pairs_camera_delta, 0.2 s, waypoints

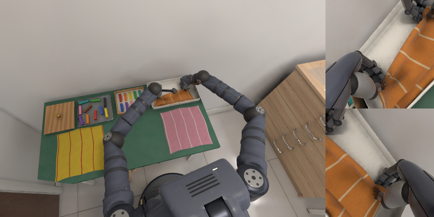R 142 -126 1101, 2 53 85, -58 -69 44, 3, tips 16 41 122, 21 59 124, 4 61 125, -13 57 122, -28 59 109. L -28 -70 1064, -3 57 82, -3 82 -57, 0, tips 15 -42 122, 21 -56 125, 4 -57 124, -13 -53 122, -28 -55 109. Base. Camera 924, 3 -47 -88

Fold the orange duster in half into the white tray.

R: position x=+0 y=-1 z=-1 grip=-3 thumb thumb_x=+0 thumb_y=+5 thumb_z=-2 index index_x=+0 index_y=-4 index_z=-1 middle middle_x=+0 middle_y=-2 middle_z=-1 ring ring_x=+0 ring_y=+1 ring_z=+0 little little_x=+0 little_y=+0 little_z=+0 | L: position x=+0 y=-1 z=-1 grip=+1 thumb thumb_x=+1 thumb_y=-7 thumb_z=-2 index index_x=+0 index_y=+5 index_z=-1 middle middle_x=+0 middle_y=+2 middle_z=+0 ring ring_x=+0 ring_y=+0 ring_z=+0 little little_x=+0 little_y=+0 little_z=+0 | base forward=+0 left=+0 turn_left=+0.0
